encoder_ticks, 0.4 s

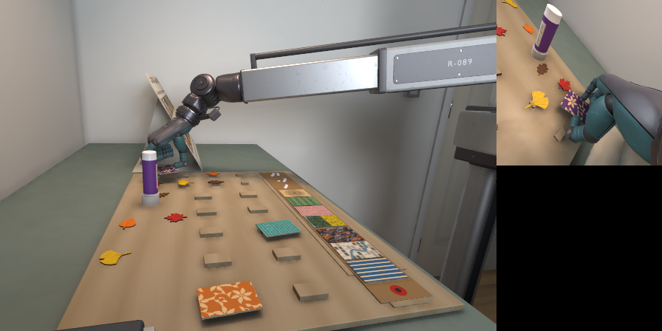R joints 31 81 287 30 -55 -54, 808 -356 890, 2 1 -100, 98 19 2, 16, tips 17 22 104, 17 74 105, 7 33 76, -8 30 69, -17 31 61. Torso joints 706. Base. Camera 880 365 1100, -37 -89 -26, -93 36 5
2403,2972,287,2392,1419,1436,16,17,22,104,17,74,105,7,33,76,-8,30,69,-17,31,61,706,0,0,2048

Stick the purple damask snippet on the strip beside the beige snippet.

2426,2967,248,2464,1305,1230,1,17,25,104,18,70,104,7,33,76,-8,30,67,-16,31,61,706,0,0,2048
